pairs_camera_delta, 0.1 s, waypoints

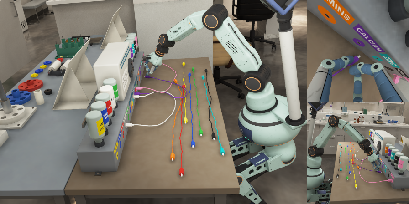R -36 -187 1900, -45 65 61, -4 -70 71, 18, tips 0 -19 147, -10 -6 127, -17 9 146. Base. Camera 767, -9 -88 -47

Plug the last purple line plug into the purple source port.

position x=-2 y=+8 z=+11 rotation rx=+0.8 ry=+4.2 rz=+2.6 grip=+1 thumb thumb_x=+0 thumb_y=+0 thumb_z=+0 index index_x=+0 index_y=+0 index_z=+0 middle middle_x=+0 middle_y=+0 middle_z=+0 | base forward=+0 left=+0 turn_left=+0.0
